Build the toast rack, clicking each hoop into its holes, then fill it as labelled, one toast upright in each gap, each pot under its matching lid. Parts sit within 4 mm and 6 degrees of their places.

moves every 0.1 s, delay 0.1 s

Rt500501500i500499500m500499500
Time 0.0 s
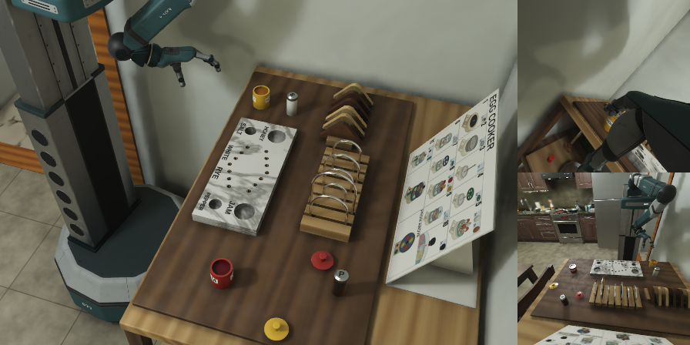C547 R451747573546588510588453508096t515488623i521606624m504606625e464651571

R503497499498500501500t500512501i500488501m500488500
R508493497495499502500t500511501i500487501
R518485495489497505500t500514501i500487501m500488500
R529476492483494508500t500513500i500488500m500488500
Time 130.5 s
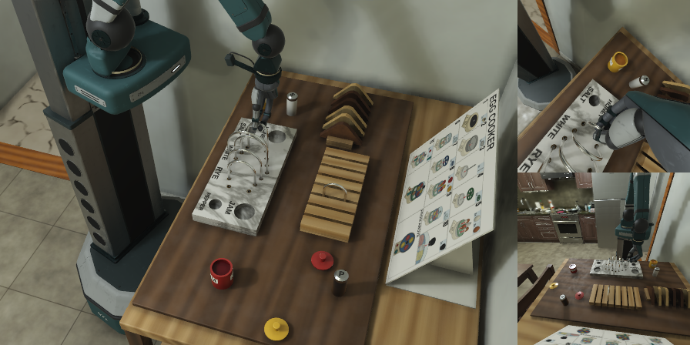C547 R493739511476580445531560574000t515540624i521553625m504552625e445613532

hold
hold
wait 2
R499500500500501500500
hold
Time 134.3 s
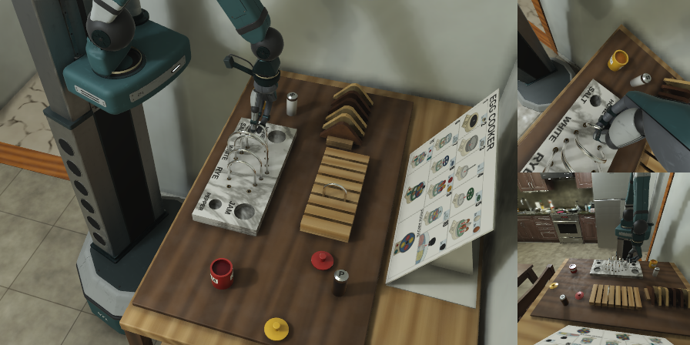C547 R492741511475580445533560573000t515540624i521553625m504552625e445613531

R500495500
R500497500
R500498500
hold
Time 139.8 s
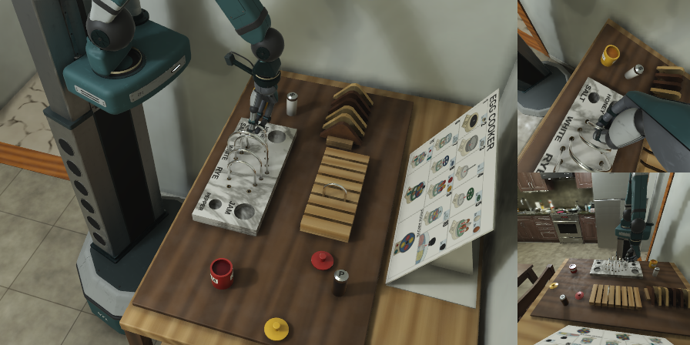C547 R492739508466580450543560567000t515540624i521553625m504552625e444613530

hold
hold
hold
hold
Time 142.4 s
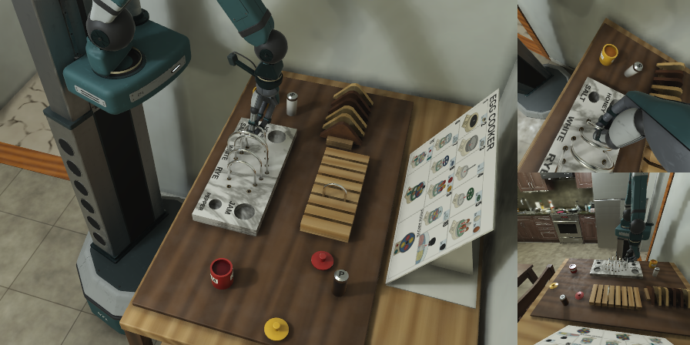C547 R491739508462579452544561566000t515540624i521553625m504552625e446614529

R500503500
R500504500
R500504500
R500504500
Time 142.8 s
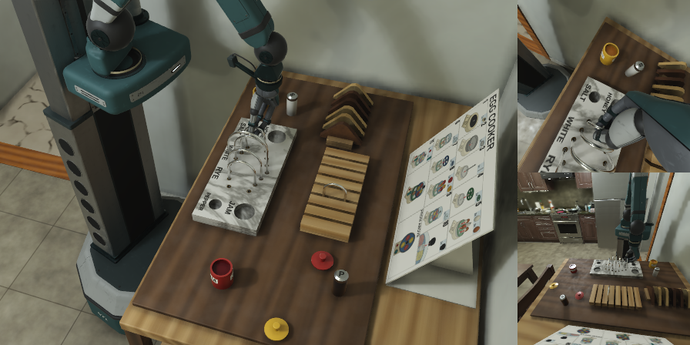C547 R491740508462579452544561566000t515540624i521553625m504552625e446614529

R500504500
R500504500
R500503500
R500502500
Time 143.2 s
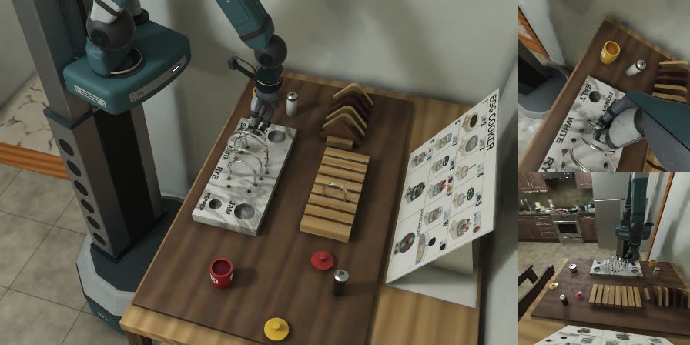C547 R491742508462579452544561566000t515540624i521553625m504552625e448615529

hold
hold
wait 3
R500501499
R501502498
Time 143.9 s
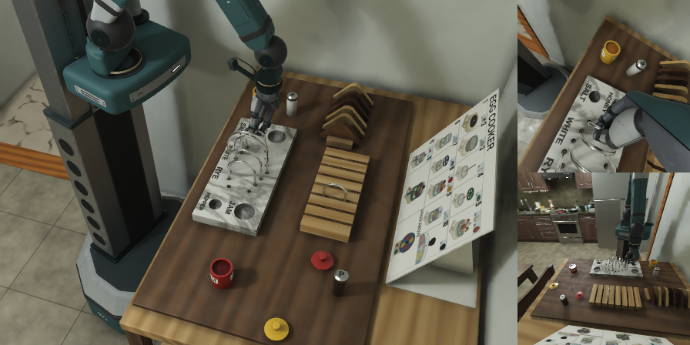C547 R491743508462579452544561566000t515540624i521553625m504552625e448615528

R503503497
R504503496
R503502496
R502501497500500500500
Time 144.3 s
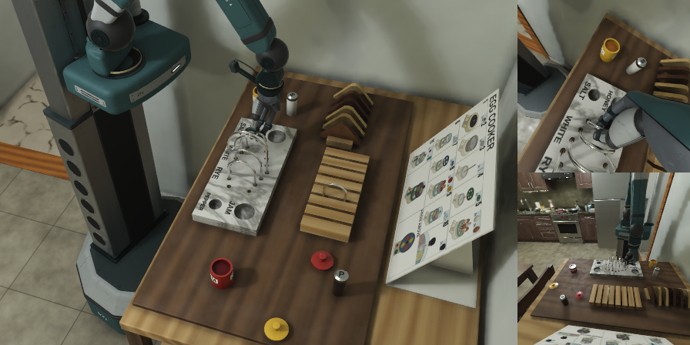C547 R492744506462579452544561566000t515540624i521553625m504552625e450617527

R501501499
hold
hold
hold
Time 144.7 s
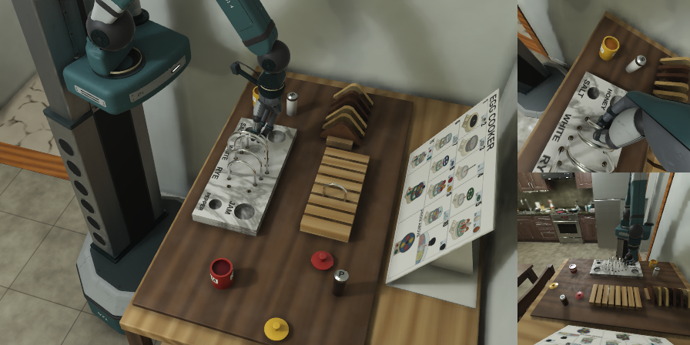C547 R493744506462579452544561566000t515540624i521553625m504552625e450617527

R500500500t500499500i500501500m500501500
R501501501t500496500i500504500m500505500
Rt500491500i500509500m500508500
Rt500491501i500509501m500510500
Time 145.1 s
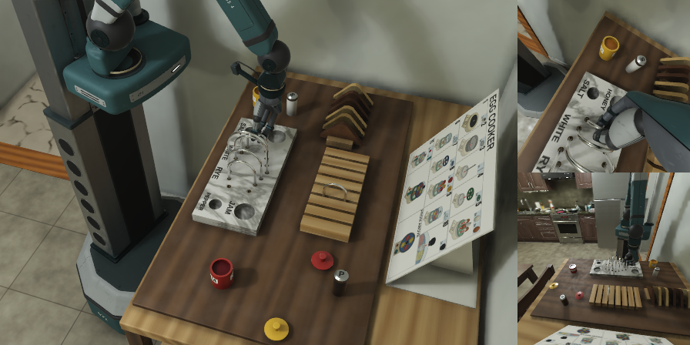C547 R493745506462579452544561566005t515537624i521557625m504556625e450617527

R500499501
R501497503
R503494505t500498500
R504492507
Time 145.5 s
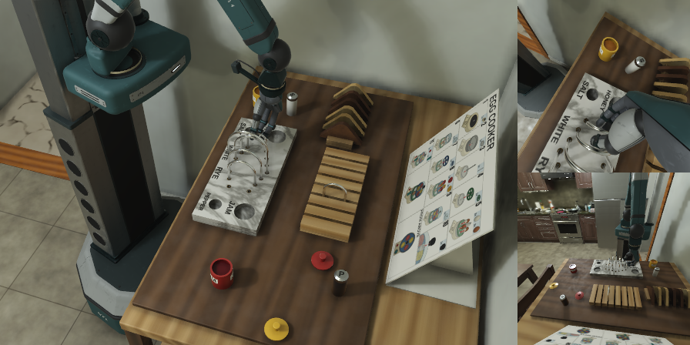C547 R494744507462579452544561566017t515531625i521563626m504563625e450617528

R503492507
R502492506500498500500t500506500i500494500m500495500
R500493503500493499500
R498494500500488498500t500506500i500494500m500495500
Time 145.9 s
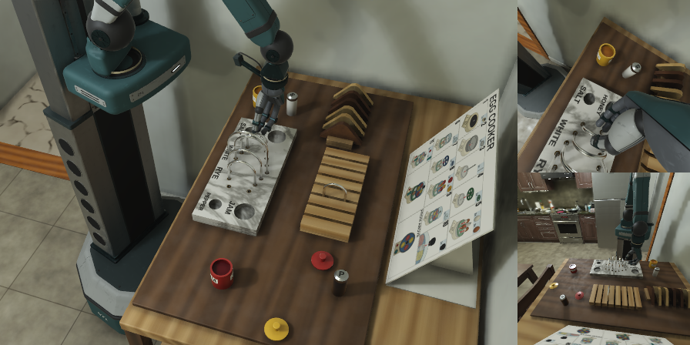C547 R495740510463579451542561567014t515532625i521561626m504561625e449616530

R495495497500484498500t500506500i500493500m500495500
R494495496500483498500t500505500i500494500m500495500
R495497496500486498500t500505500i500494500m500495500
R497497497500491499500i500497499
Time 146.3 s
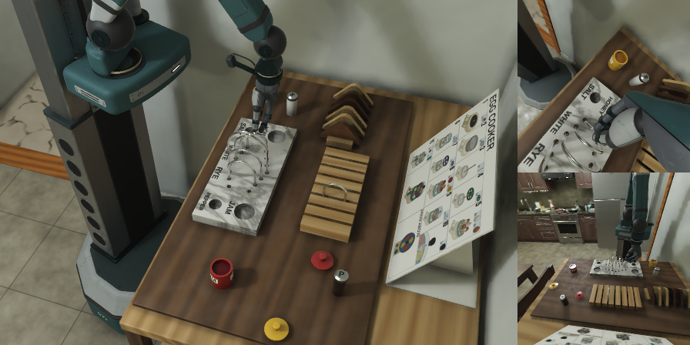C547 R493738508477580444528560575000t515539625i521553626m504555626e445613531

R498499499500495500500t500506498i499495498m500498499
Rt501511496i499493497m500497498
Rt501506498i500498499m500499499
hold
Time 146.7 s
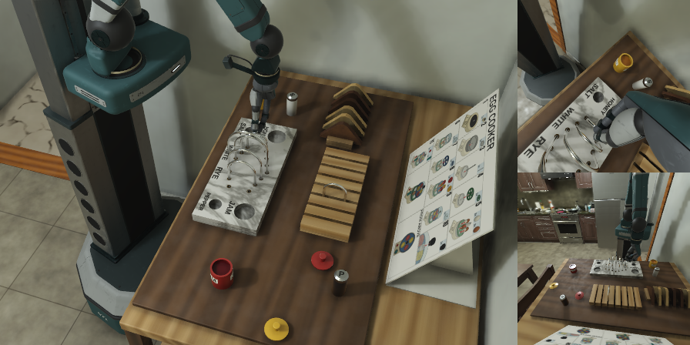C547 R493738508481580443524560576000t514541624i521549625m504552624e443612531

hold
Rt501505499i500500499
hold
hold
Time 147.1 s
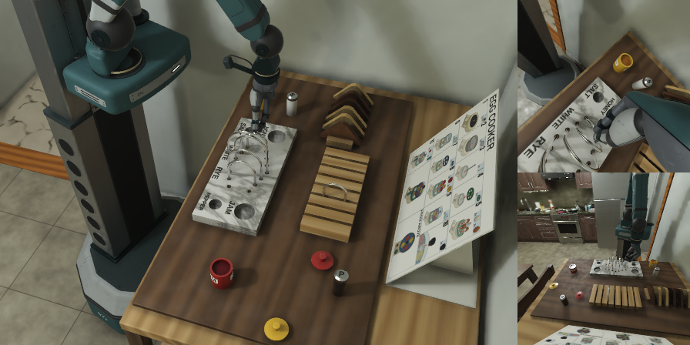C547 R493738508481580443524560576000t514540625i521549625m504552624e443612531

Rt501504499i500501500
Rt501504498
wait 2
Rt501505498
R501501499
R501502499
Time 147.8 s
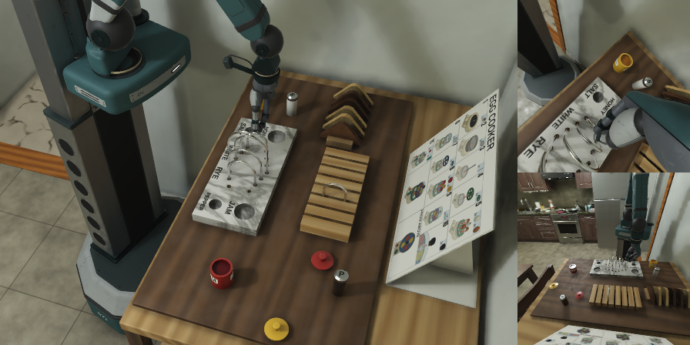C547 R493738508481580443524560576000t514540624i521549625m504552624e443612531

R501505500500500499500
R500507500
R500508500
R500509500m500500501
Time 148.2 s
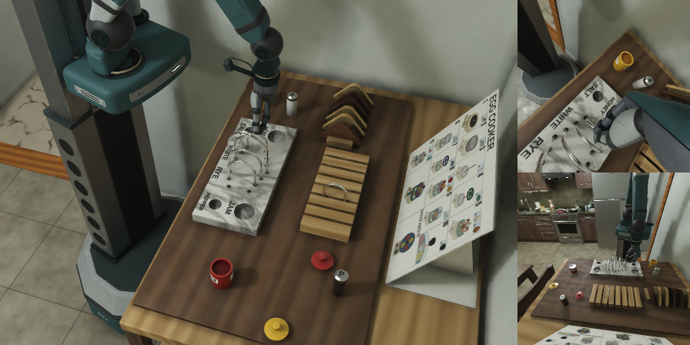C547 R493740508482580443524560576000t513539624i521545624m504550623e445613531

R500511499t501506498i501505501m500501501
R500513498
R500514497t502507498i502508502
R499513497i502510503
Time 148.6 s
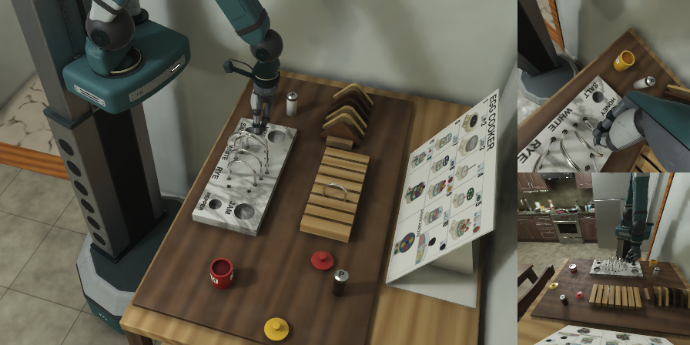C547 R494742508482580442525560576000t511535625i520540621m505545621e446614530

Ri503512504
R499511496t503512497i502511503
Rt504517495i502508502m500505504
Rt504521494i501506502
R499510496t505521494i501504501
R499508496
R499504496
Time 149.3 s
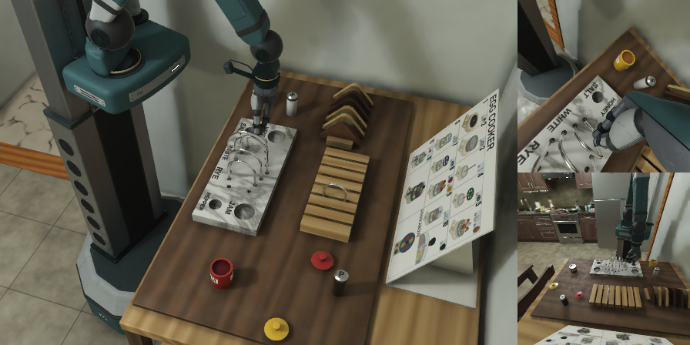C547 R494742509483580442525560576000t511535625i520538621m505544620e446614530

R499497496500501501500t505521494
R500489496500504501500
R503477494500511500500t505512496i500504501m499505502
R506467493500519500500t504499499i500512502m499509501
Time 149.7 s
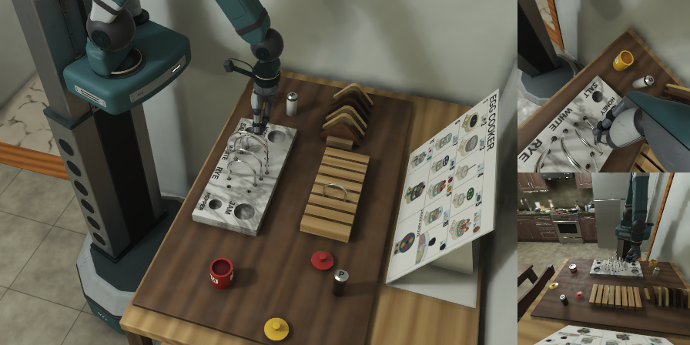C547 R494739507480580443527560575000t512540624i521543623m505549624e443612531

R510462491500529500500t503491500i501518503
R514461488500538500500t503490501i500515501m500511502
R518464482500543500500t501491501i500511500
R522470478500545500500
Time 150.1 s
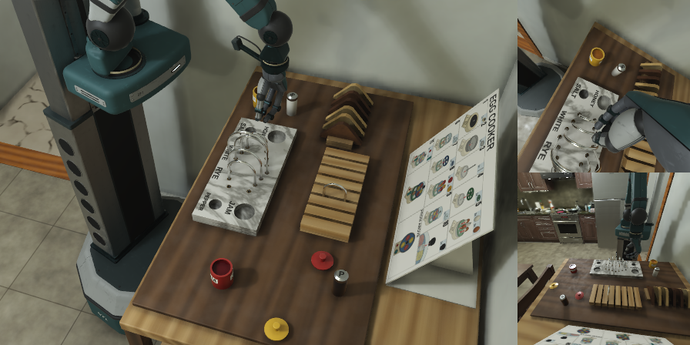C547 R498722504457580458558560555012t515533624i522560626m504560625e439611530

R527481472500545500500m500502500
R530490468500545500500
R532497464500545500500
R533499463500545500500
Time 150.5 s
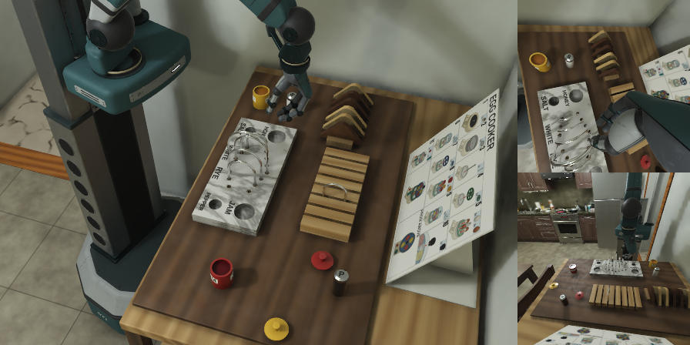C547 R509715493440580494580560507018t515530625i521563625m504563625e447616522

R533500463500545500500
R533501463500545499500
R531502464500545499500
R530504465500545499500
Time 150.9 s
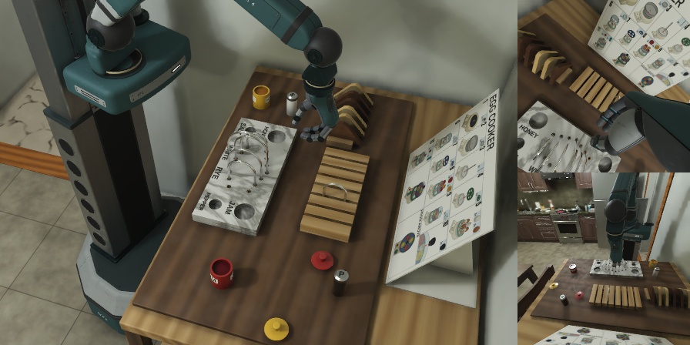C547 R521715480447580529570560462018t515530625i521563625m504563625e455625514

R526510469500545499500
R521518474500545500500
R516528480500545500500
R511536485499544499500
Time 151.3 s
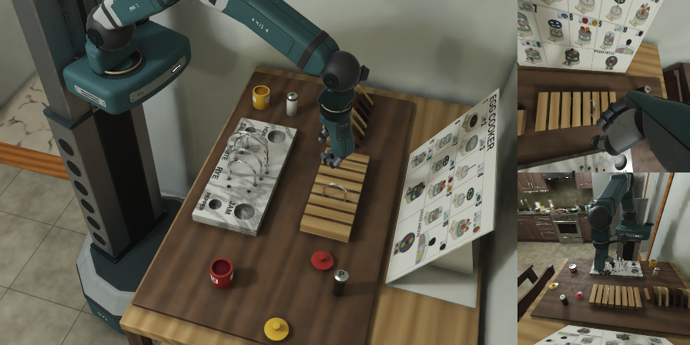C547 R535720467480580557525561425018t515530625i521563625m504563625e463638504

R507537489499540499500
R505533492500534499500
R504524495500524500500
R502515497500515500500
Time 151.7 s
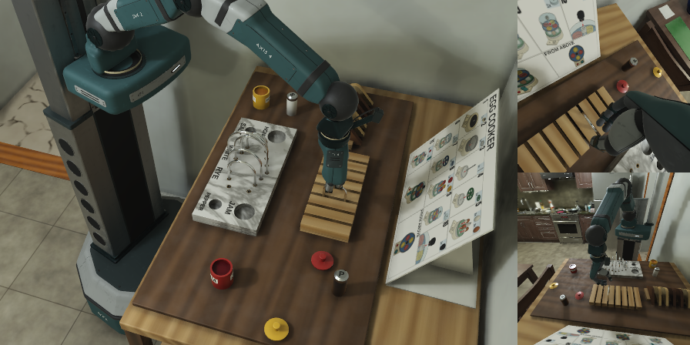C547 R539735462513580559483560422018t515530625i521563625m504563625e465644501

R501506499
hold
R500500500500500500500
hold
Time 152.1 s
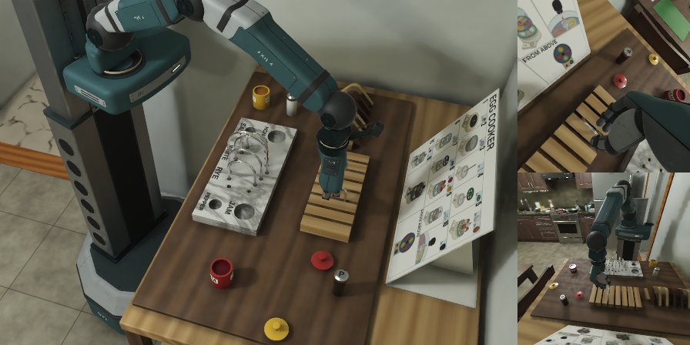C547 R540737462518580557476560424018t515530625i521563625m504563625e466644501

R500500500
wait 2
R500503501
R500506501
R501510502
R501513502
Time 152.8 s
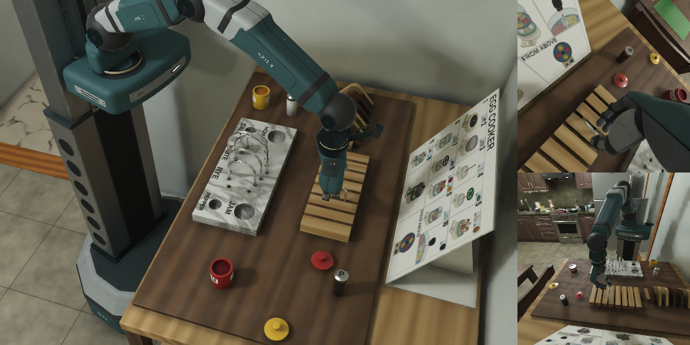C547 R540740462518580557476560424018t515530625i521563625m504563625e466645501

R501512503
R501510503t500506500i500496500m500495500
R500507503
R500505502t500506500i500496500m500495500
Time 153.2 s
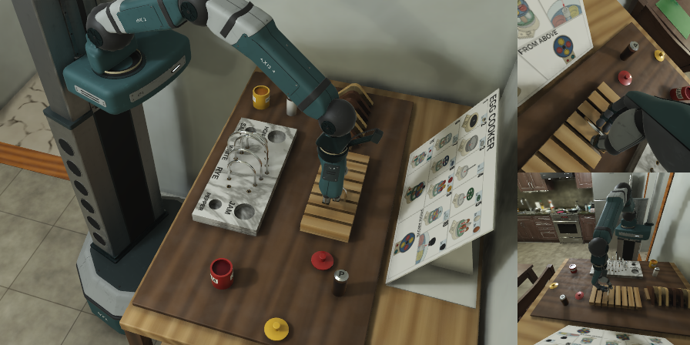C547 R540744464518580557476560424012t515534625i521560625m504560625e467647501

Rt500506500i500496500m500495500
Rt500505500i500496500m500495500
Rt500505500i500495500m500495500
Rt500501499i500495500m500499499
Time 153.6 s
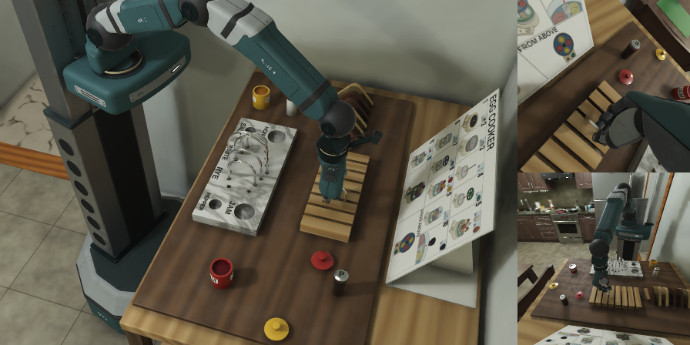C547 R540745464518580557476560424002t515538625i521556625m504556626e467647501

R500499500i500495500m500500499
R500497500t500505499i499499500m500497499
R500493500
R500487500
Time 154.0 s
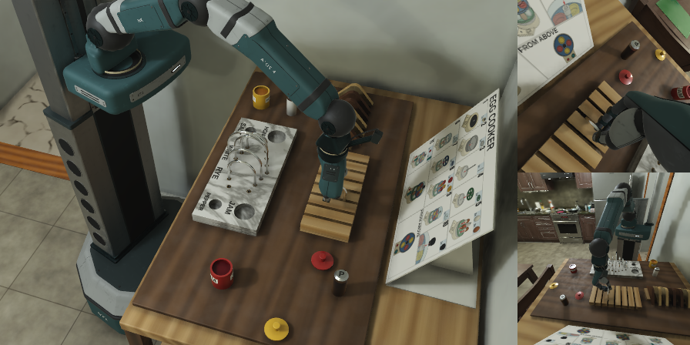C547 R540744464518580557476560424001t515539625i521554626m504555626e467647501

R499481500i500499499
R494475500
R487472501500501500500
R477468502t500502499i500498499
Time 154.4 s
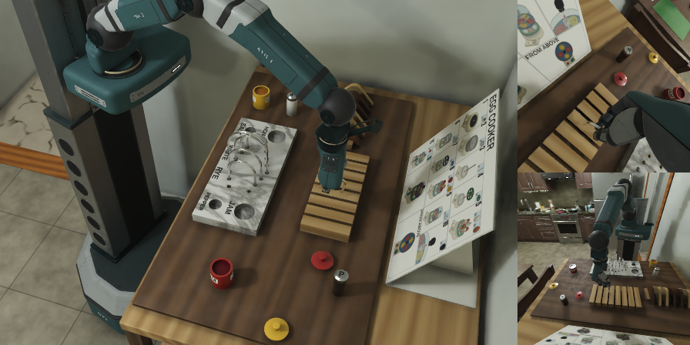C547 R538734464519580557476560424000t515542625i521555625m504553626e463640503

R468468503
R461470503500501500500
R456475503
R452484504
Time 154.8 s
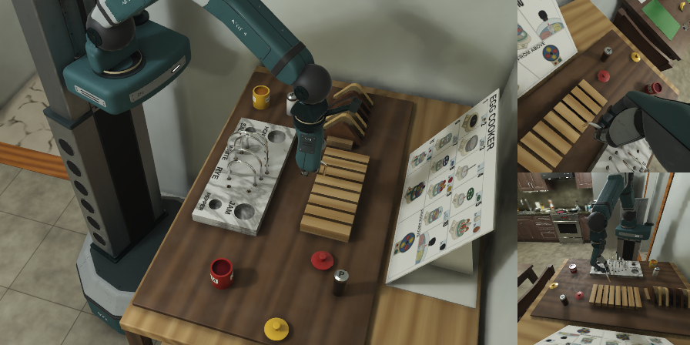C547 R522721465520580557475560424000t515542624i521554625m504553625e451625507

R449492504500501501500
R448497504
R447499504501501501500
R448501504
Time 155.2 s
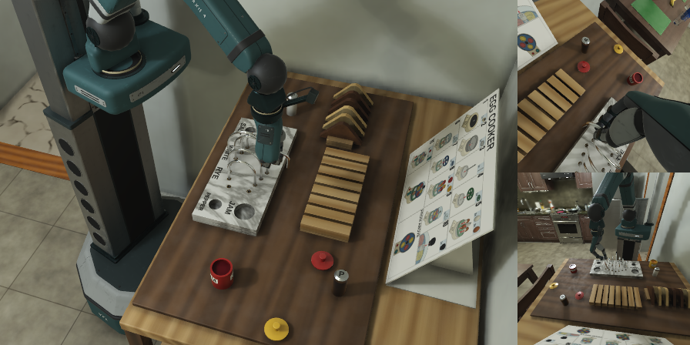C547 R500719467521580556473560425000t515542624i521554625m504553625e437615512

R451505504500501500500
R461514503
R472524502
R486532501501501501500
